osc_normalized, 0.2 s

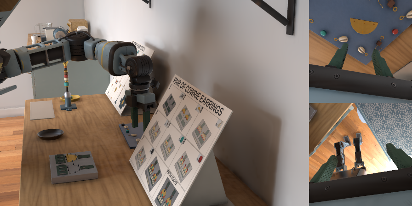R 289 -198 252, 0 0 -100, 0 -100 0, 110. L 564 356 57, 0 0 -100, 80 -61 0, 54. Base. Camera 983 -1059 530, -24 94 -26, 97 25 -2

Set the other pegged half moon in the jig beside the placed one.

[0.000, 0.000, 0.000, 0.000, 0.000, 0.000, -1.00, 0.115, 0.178, -0.070, 0.005, 0.006, 0.085, 0.02, 0.000, 0.000, 0.000]
